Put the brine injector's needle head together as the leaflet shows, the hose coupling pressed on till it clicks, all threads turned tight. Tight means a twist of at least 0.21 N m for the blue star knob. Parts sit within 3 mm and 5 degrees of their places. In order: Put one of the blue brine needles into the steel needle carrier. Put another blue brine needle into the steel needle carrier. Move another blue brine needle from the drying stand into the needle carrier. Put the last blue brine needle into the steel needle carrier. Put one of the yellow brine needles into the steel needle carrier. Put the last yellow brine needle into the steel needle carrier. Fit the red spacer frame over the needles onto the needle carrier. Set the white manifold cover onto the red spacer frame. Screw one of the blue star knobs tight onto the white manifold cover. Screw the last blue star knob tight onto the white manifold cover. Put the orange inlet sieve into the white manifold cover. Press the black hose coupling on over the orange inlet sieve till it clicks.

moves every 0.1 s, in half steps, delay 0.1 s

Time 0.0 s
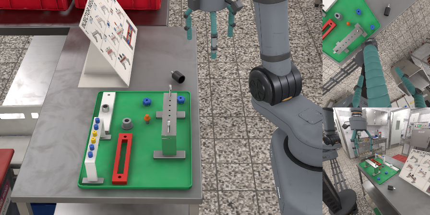C540 R534700563504600503498497600128e559615510

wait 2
R499500498 B500500499
R495500497500498500500 B500500497
R493500495 B500500496
R492500494500498500500 B500500494
R489500494500498500500 B500500493
R488500492500496500500 B500500492
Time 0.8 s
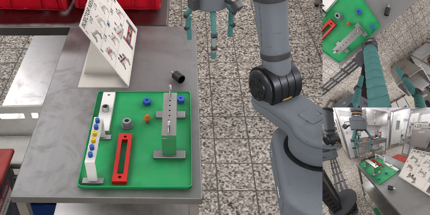C540 R534700563504600503498497600128e559615510

R486500491500496500500 B500500491
R484500488500496500500 B500500489
R481500488500494500500 B500500488
R481500488500494500500 B500500487
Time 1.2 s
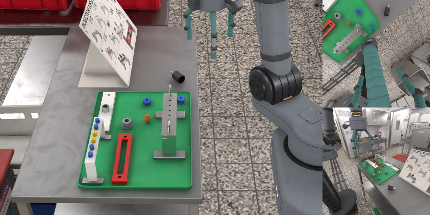C540 R534700563504600503498497600128e559614510

R481500485500494500500 B500500486
R479500484500494500500 B500500485
R475500483500494500500 B500500484
R473500482500494500500 B500500482
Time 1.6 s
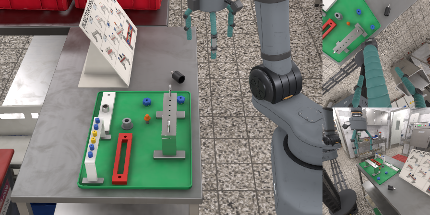C540 R534700563504600503498497600128e560614510

R473500482499492501500 B500500481
R474500481499492501500 B500500481
R472500480500492500500 B500500480
R469500478500492500500 B500500479
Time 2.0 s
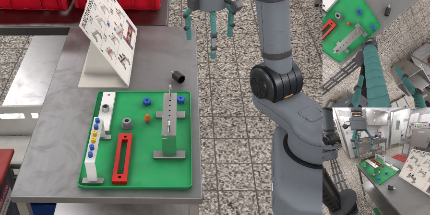C540 R534700563504600503498498600128e561614511

R467500477500492500500 B500500479
R468500476500490500500 B500500478
R468500476500490500500 B500500477
R467500477500492500500 B500500477
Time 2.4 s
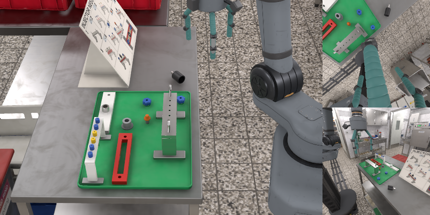C540 R534700563504600503498497600128e561614511

R465500476500490500500 B500500476
R464500474499490502500 B500500476
R464500475499490502500 B500500476
R466500475500490500500 B500500475
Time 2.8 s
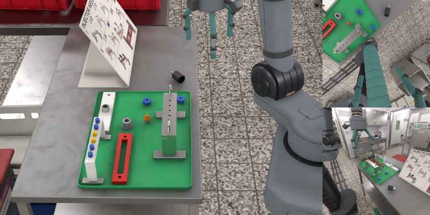C540 R533700562504600503498497600128e562614512

R464500475500490500500 B500500475
R465500474500490500500 B500500475
R464500474500490500500 B500500475
R464500475500490500500 B500500475
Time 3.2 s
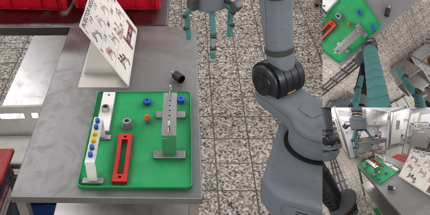C540 R533700563504600503498497600128e563614512

R464500474500490500500 B500500475
R465500475500490500500 B500500475
R466500474499490502500 B500500476
R465500475497490501500 B500500476
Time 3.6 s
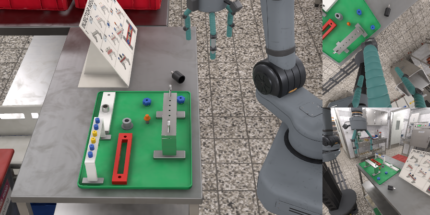C540 R533700563504600503498497600128e564613513

R465500476498490499500 B500500477
R466500477500492500500 B500500477
R469500477500492500500 B500500478
R470500478500490500500 B500500478
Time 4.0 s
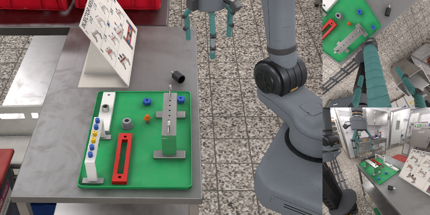C540 R533700562504600503498497600128e565613514

R470500478500490500500 B500500479
R471500479499492502500 B500500480
R473500481499494502500 B500500480
R474500482500494500500 B500500481
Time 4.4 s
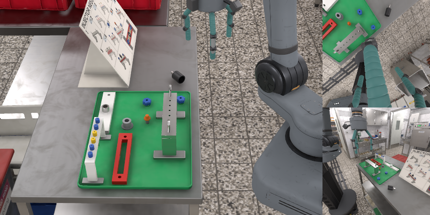C540 R533700562504600503498497600128e566613514

R474500482500492500500 B500500482
R474500482500492500500 B500500484
R477500484500494500500 B500500485
R481500485500494500500 B500500485
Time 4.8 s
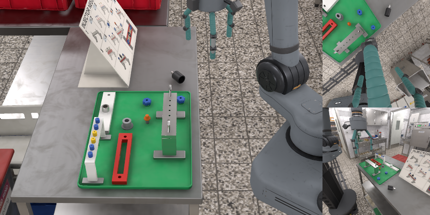C540 R533700562504600503497497600128e566613515

R482500488500494500500 B500500486
R482500488500496500500 B500500488
R482500490500496500500 B500500489
R486500491500496500500 B500500490
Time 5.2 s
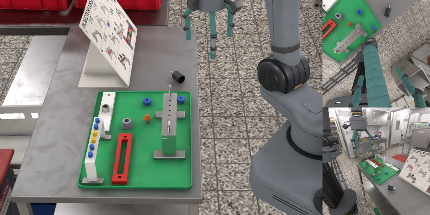C540 R533700563504600503498497600128e567613515

R487500491500496500500 B500500492
R489500492 B500500493
R491500494500498500500 B500500494
R495500495 B500500495
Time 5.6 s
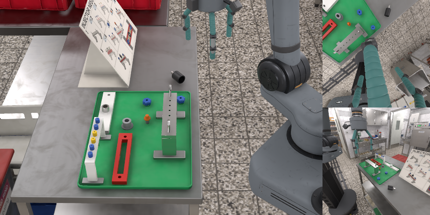C540 R533700563504600503498497600128e567613516

R496500497
B500500498
hold
R500500500498498500500
